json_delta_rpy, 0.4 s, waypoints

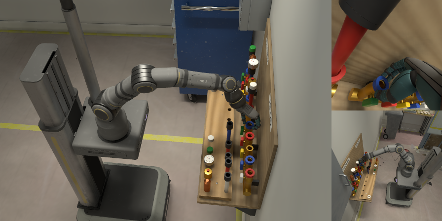R 632 22 171, 3 0 -100, 88 -47 3, 28, tips 13 18 105, 20 59 106, 5 59 105. Base. Camera 516 -925 1348, -15 64 -76, 99 15 -7

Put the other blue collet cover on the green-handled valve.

{"arm": {"position": {"x": 0.2, "y": -0.1, "z": 7.7}, "grip": 0.52, "thumb": {"thumb_x": -0.1, "thumb_y": -7.9, "thumb_z": -0.1}, "index": {"index_x": 0.0, "index_y": 8.0, "index_z": 0.0}, "middle": {"middle_x": 0.0, "middle_y": 8.0, "middle_z": 0.0}}, "base": {"forward": 0.1, "left": -0.2, "turn_left": 0.0}}
